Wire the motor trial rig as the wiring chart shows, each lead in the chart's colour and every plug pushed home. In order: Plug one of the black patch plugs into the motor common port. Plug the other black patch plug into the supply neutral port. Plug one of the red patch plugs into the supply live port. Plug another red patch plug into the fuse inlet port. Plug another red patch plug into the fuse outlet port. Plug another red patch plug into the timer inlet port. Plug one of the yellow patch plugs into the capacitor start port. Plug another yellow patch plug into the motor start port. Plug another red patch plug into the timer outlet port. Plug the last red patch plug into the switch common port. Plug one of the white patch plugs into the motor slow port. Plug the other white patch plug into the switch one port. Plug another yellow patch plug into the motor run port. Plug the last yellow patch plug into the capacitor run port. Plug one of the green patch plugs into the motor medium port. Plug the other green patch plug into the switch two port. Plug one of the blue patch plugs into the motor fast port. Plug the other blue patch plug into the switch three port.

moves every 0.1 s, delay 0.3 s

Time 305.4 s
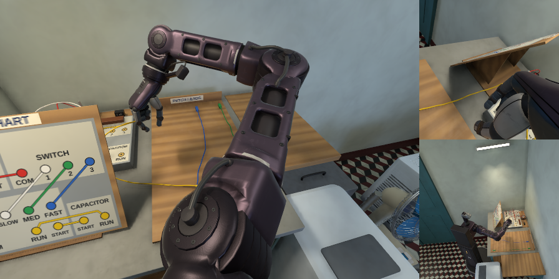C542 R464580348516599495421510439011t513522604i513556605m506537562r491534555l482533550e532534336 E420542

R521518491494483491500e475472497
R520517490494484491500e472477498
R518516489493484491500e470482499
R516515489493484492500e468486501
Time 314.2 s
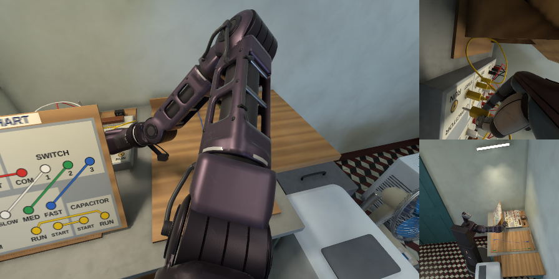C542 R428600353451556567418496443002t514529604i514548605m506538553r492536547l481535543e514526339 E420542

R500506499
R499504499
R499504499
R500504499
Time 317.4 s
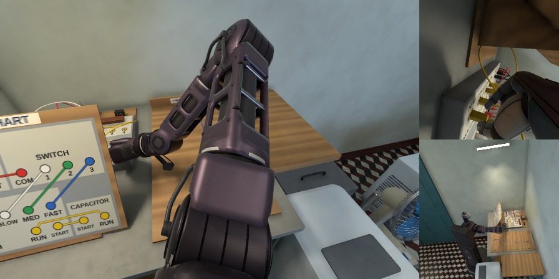C542 R433604349450555567418495443012t511523604i512557605m506537557r492535550l482534546e515527339 E420542

R535494492505483498500m500500502l501499502
R537498490505482497500
R537500488504481497500l500500501
R536502485504480497500m500500501
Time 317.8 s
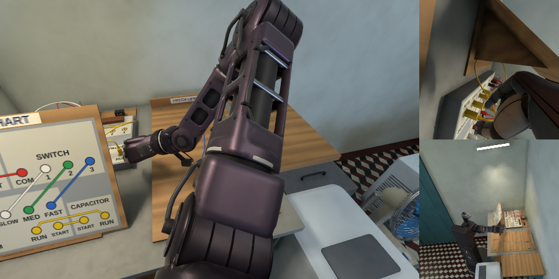C542 R446600346441552562427499431012t512523604i513557605m505537560r492534555l482533549e524519333 E420542

R535504483503480496500m500500501
R533505482503480496500
R531505482502480496500m500500501
R530506481502480496500
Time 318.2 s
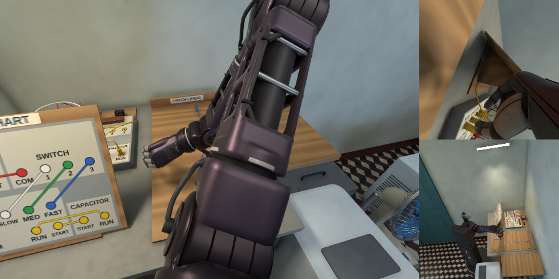C542 R461600339428551547448505415011t512523604i513556605m505537562r492534555l482533550e525512328 E420542

R528507481502480496500
R526507482503480496500
R525507482503480496500
R524507482502480496500
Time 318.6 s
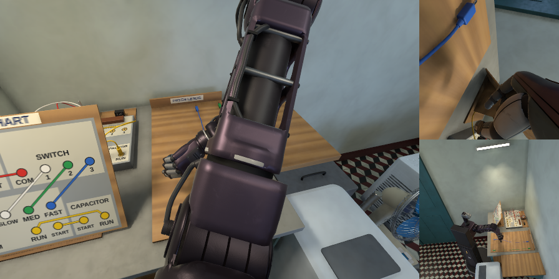C542 R473602331420554528473510404011t512523604i513556605m505537562r492534555l482533550e522510328 E420542

R523506483501480496500
R523506485501480496500
R522506486501480496500
R521505486501480496500
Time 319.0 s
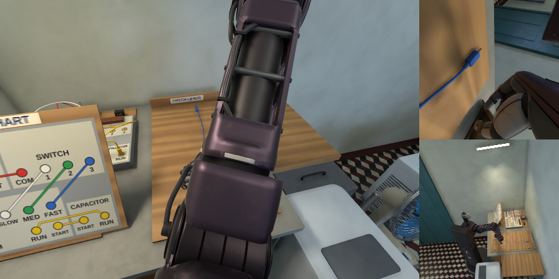C542 R483605324418557507501514401011t512523604i513556605m505537562r492534555l482533550e519510328 E420542

R520505488501481496500e486502506
R520504489501481496500
R519503491500480496500
R519503492500480497500
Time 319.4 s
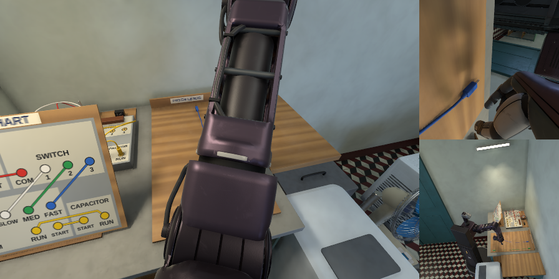C542 R493607318422561486528514405011t512523604i513556605m505537562r492534555l482533550e515510330 E420542

R519502494500481497500
R519502496500481496500
R519501498500480496500
R518500499500480497500
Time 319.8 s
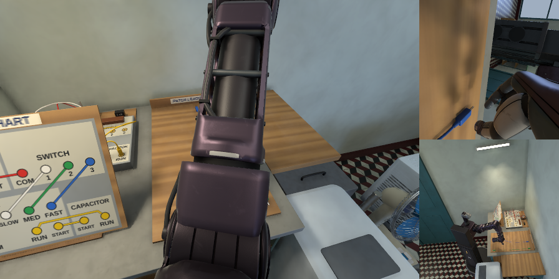C542 R501609314431564466553513416011t512523604i513556605m505537562r492534555l482533550e510511331 E420542

R518499501500481497500
R519499502500481497500
R519498504500481497500
R519497506499480497500
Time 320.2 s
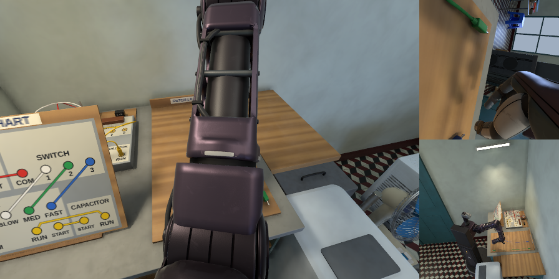C542 R510609313446567449575510434011t512523604i513556605m505537562r492534555l482533550e506511332 E420542

R518497508499480497500
R518497509499481497500e486502501
R518496511499481498500
R518495512499481498500
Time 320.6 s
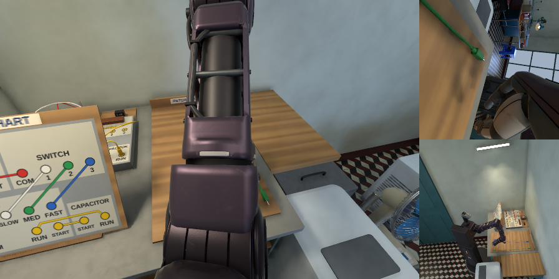C542 R518608316465568435590506457011t512523604i513556605m505537562r492534555l482533550e502512333 E420542

R518495513499481498500
R518496514500480498500
R516497514499480498500
R514497513499480498500
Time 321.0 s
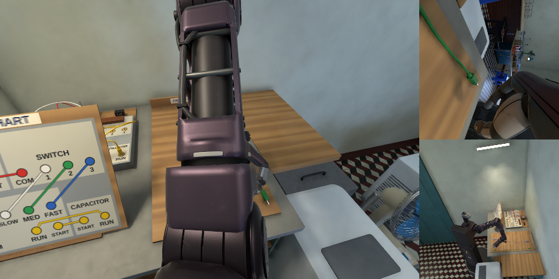C542 R527606320485567427598503483011t512523604i513556605m505537562r492534555l482533550e498512333 E420542

R512499511499481498500
R509501508499483499500
R505501504499490499500
R502500501500496499500
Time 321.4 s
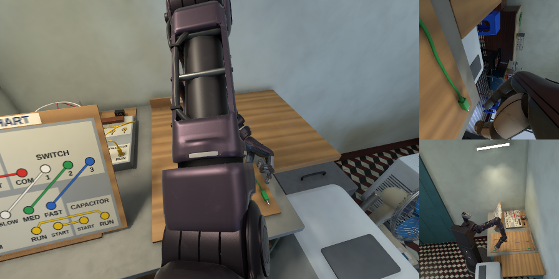C542 R534605326507566425599501510011t512523604i513556605m505537562r492534555l482533550e494512333 E420542

hold
hold
hold
R500507494
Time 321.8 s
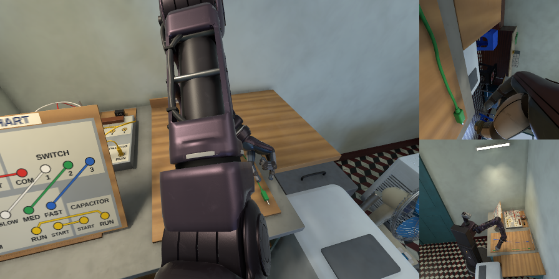C542 R536605327515565426598500520011t512523604i513556605m505537562r492534555l482533550e493513333 E420542

R501514489501499500500
R501520488501498500500
R500520491501498500500
R500516494e497515508
R500511496
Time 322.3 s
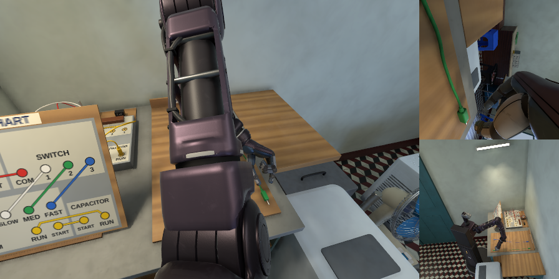C542 R536609325515566426598500520011t512523604i513556605m505537562r492534555l482533550e492516335 E420542

R500506497
R500503499
R500501499
hold
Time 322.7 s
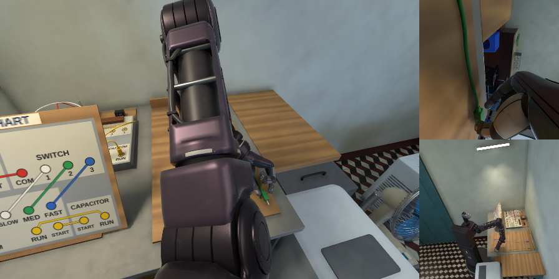C542 R536615323516566427598500522011t512523604i513556605m505537562r492534555l482533550e491521337 E420542

Rt500504500i500496500
hold
Ri500495500
Rt500503500i500495500
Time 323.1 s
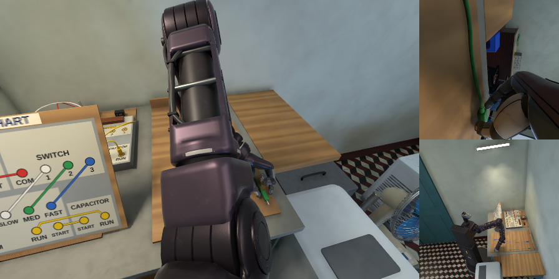C542 R536616323516566427598500522010t512523604i513556605m505537562r492534555l482533550e491521337 E420542

Rt500503500i500495500
Rt500503500i501495500
Rt500500501i500499500
Rt501505499i501494498m500500499
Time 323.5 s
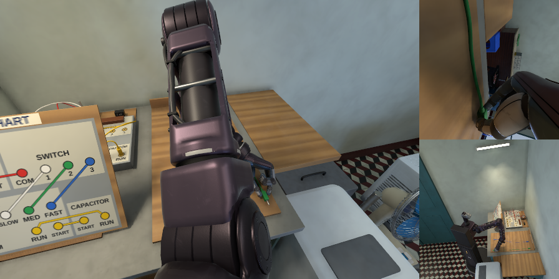C542 R536616323516566427598500522004t513527604i513550606m505537562r492534555l482533550e491521337 E420542

Rt501511496i502489495m500500497r500500498l500500498
Rt502515494i503485494
Ri502487495m500500497r500500497l501500498
Rt502515495i502486495m500500497l501501498
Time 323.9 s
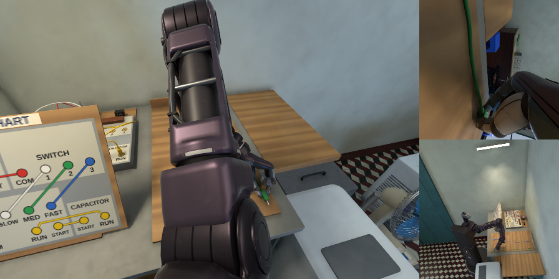C542 R536616323516566427598500522002t513528605i513548605m505537562r492534555l482533550e491521337 E420542

Rr500500498
Rt502514495m500500497r500500498l500500498
hold
Rm500500497r500500498l500500498
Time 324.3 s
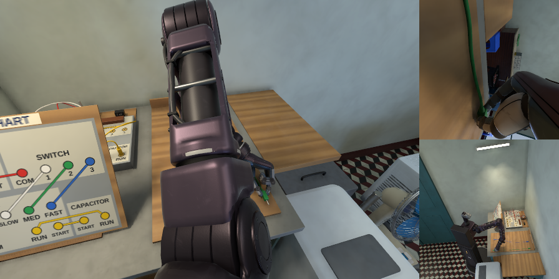C542 R536616323516566427598500522001t513529604i513548605m505537557r492534551l483534547e491521337 E420542

R499497499
R500491499m500500498r500500498l500500498
R494485496499498502500
R484481491496495505500m500501498r499501498l500501499
R473478487494492509500
R467475488493490512500
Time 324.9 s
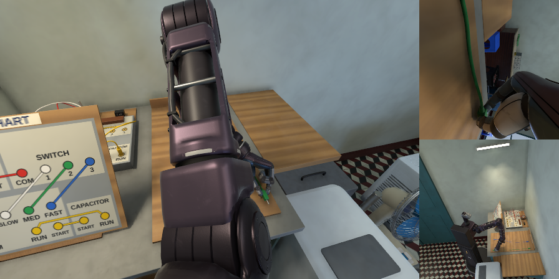C542 R536614323516566427598500522001t513529604i513548605m505537554r492533549l482533544e491518335 E420542

R463475491492489514500
R462478496492490515500
R462481501493490516500r500501499l500501499e526479484
R462483505494490517500e538486489
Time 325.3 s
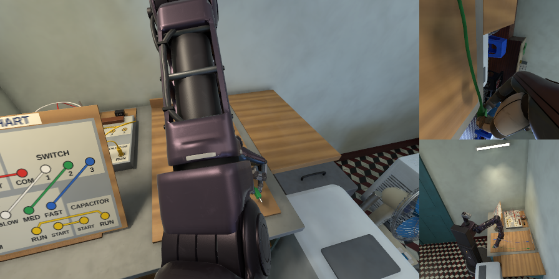C542 R525605319517563424593515533002t513529604i513548605m505538553r491534548l482534544e491505327 E420542

R463483507495491517500e539492493
R464484508495492518500e531496494
R464485507496492518500
R465485507497492518500
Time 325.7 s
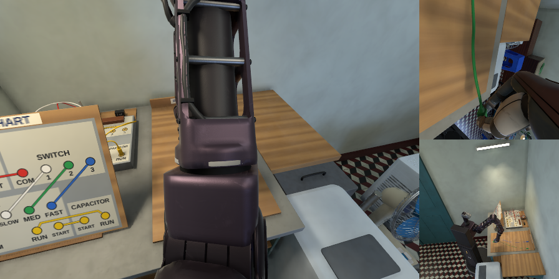C542 R510597319515559421581539544002t513529604i513548605m505538553r491535547l482535543e503498321 E420542

R466485508498492518500
R467486509498493519500
R468487510499493519500
R470487512500493519500
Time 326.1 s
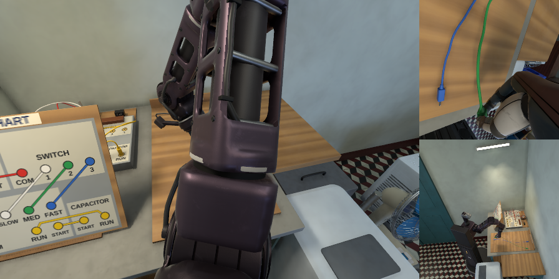C542 R496590323510558419563559550002t513529604i513548605m505538553r491535547l482535543e512497319 E420542

R471488514502493519500e514507503
R472489517502493519500e513509505
R474490518503494519500e513511506
R475490520504494519500
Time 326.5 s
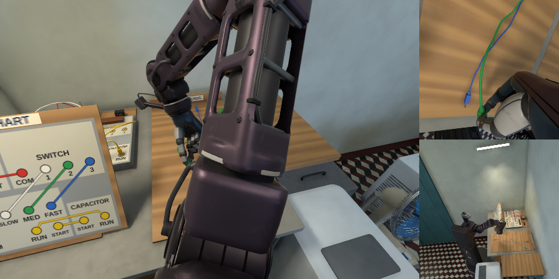C542 R483585328503559419540573555002t513529604i513548605m505538553r491535547l482535543e518500320 E420542

R475490520505494518500
R475490520505493518500
R475490519506493518500
R476491519506493518500
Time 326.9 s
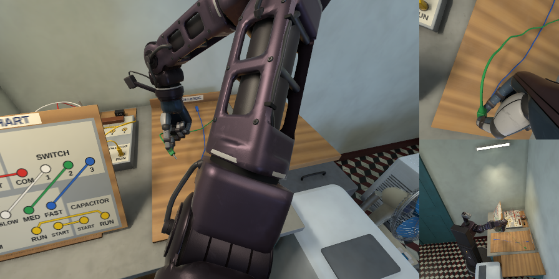C542 R472581336494562422514578561002t513529604i513548605m505538553r491535547l482535543e523505323 E420542

R476491519507493518500
R476490520507493518500
R476490520508493517500
R476491519508493516500e501515510
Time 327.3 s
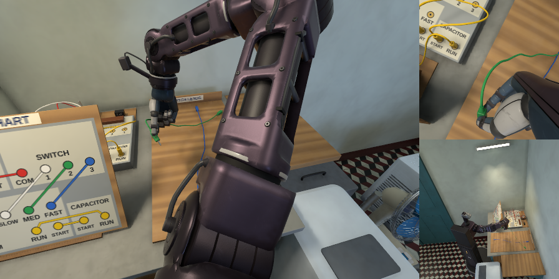C542 R462577344486566426488573567002t513529604i513548605m505538553r491535547l482535543e527511327 E420542

R475491518509493516500
R475491518510493516500
R475493518510492516500
R474495517510491516500
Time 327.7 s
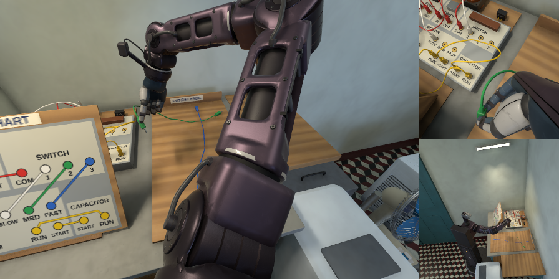C542 R452574353477569431465560572002t513529604i513548605m505538553r491535547l482535543e527518331 E420542

R472497514511491515500
R470500511511492515500
R468504509511491514500
R466506508512491514500
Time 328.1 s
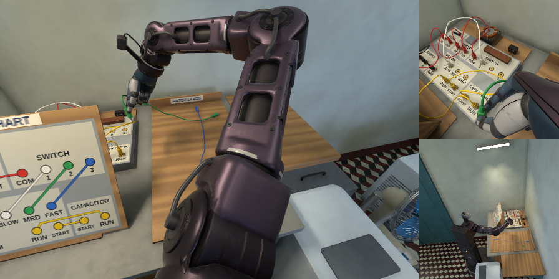C542 R441571361469572438445540573002t513529604i513548605m505538553r491535547l482535543e525527336 E420542

R463509506512491513500
R462511505512490513500
R457514504510491510500
R453517504506495506500
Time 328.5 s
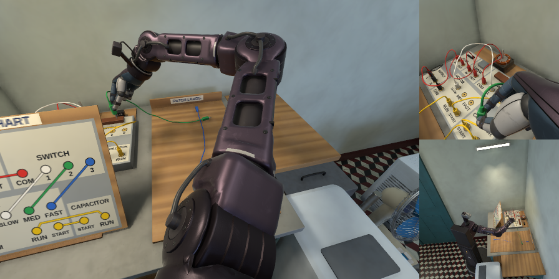C542 R428573365462575445430516569002t513529604i513548605m505538553r491535547l482535543e519538341 E420542

R452524501503499503500
R455532497
R462535492
R472534489
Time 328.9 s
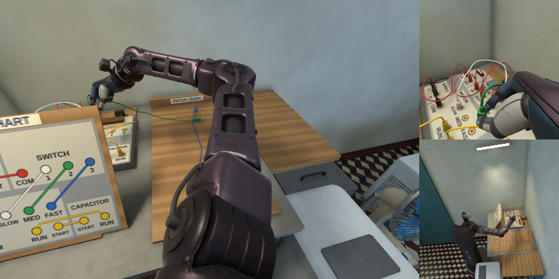C542 R410579367459576450422499562002t513529604i513548605m505538553r491535547l482535543e504558345 E420542

R480530489
R484525491
R489517493
R495508496
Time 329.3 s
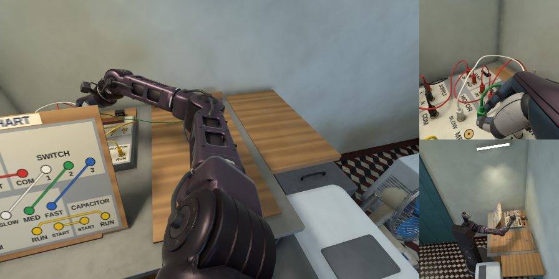C542 R396593365458576450422498563002t513529604i513548605m505538553r491535547l482535543e493570344 E420542

hold
hold
hold
hold
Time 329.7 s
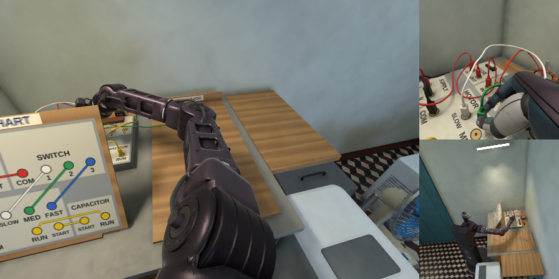C542 R392600363458576450422498563002t513529604i513548605m505538553r491535547l482535543e491572343 E420542

hold
R501499499
hold
hold
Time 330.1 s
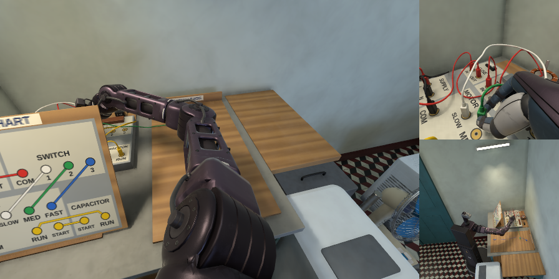C542 R392600363458576451422498563002t513529604i513548605m505538553r491535547l482535543e491572343 E420542

hold
R500502493e501506499
R500506488e503505500
R500507490
